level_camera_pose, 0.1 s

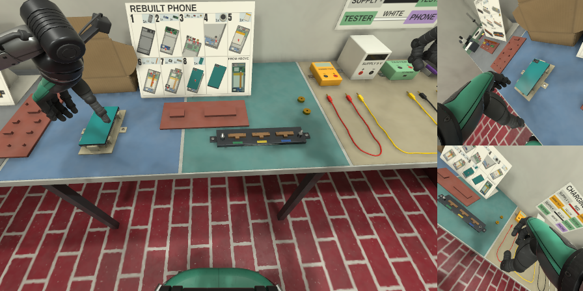R 358 203 294, 0 100 -1, -17 1 98, 24, tips 17 20 106, 16 73 108, 6 44 74, -10 40 66, -21 39 59. L -312 328 341, 7 100 -2, 94 -7 -33, 90, tips 16 6 124, 21 -99 126, 4 -99 125, -12 -100 121, -27 -97 106. Base. Head 0 45. Camera 494, 0 80 60, 100 0 0
R589551323500600499483501598024t500500500i500500500m500500500r500500500l500500500 L422582335507600498594493467090t500500500i500500500m500500500r500500500l500500500 B500500500 E500500

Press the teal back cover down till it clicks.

R589551324500600499483501598024i500501500 L423580333507600497594492467089l500498499 E500499
